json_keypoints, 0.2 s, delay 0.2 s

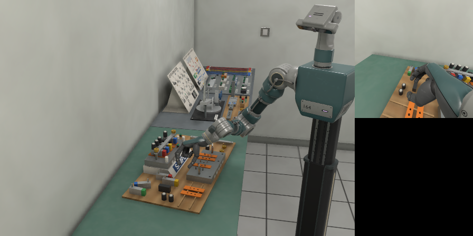R 511 -359 169, 53 5 -84, 33 -93 15, 31, tips 14 24 124, 24 70 125, 6 70 125, -10 41 66, -22 39 59. Base. Camera 1581 572 959, -69 -62 -38, -67 74 -1
{"arm": {"points": [447.2, -365.1, 270.7, 502.9, -334.8, 165.6, 519.6, -382.3, 173.1], "thumb": [14.4, 24.2, 123.9], "index": [23.9, 69.7, 125.2], "middle": [6.2, 70.3, 125.0], "ring": [-10.3, 40.5, 65.8], "little": [-21.6, 39.0, 59.1]}, "base": [0.0, 0.0, 0.000]}

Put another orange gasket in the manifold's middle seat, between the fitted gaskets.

{"arm": {"points": [454.6, -356.8, 278.4, 474.9, -336.2, 159.2, 492.4, -383.6, 164.8], "thumb": [14.5, 24.0, 123.9], "index": [23.8, 69.1, 125.2], "ring": [-10.3, 40.5, 65.9], "little": [-21.2, 39.1, 59.1]}}
